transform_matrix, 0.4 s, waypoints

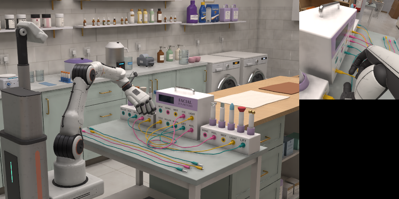R 702 112 106, 41 1 -91, -4 -100 -3, 13, tips 25 42 155, 25 91 157, 9 61 106, -14 57 94, -30 55 84. Base. Camera -1011 -1597 746, 69 69 -22, 70 -71 0
matrix: 0.913 -0.043 0.406 0.702 -0.053 -0.999 0.013 0.112 0.405 -0.034 -0.914 0.106; gripper: 0.013; thumb: 0.025 0.042 0.155; index: 0.025 0.091 0.157; middle: 0.009 0.061 0.106; ring: -0.014 0.057 0.094; little: -0.030 0.055 0.084
base: 0.000 0.000 0.000

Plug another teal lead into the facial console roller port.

matrix: 0.907 -0.024 0.420 0.700 -0.038 -0.999 0.024 -0.050 0.419 -0.038 -0.907 0.141; middle: 0.009 0.061 0.105; ring: -0.014 0.057 0.093
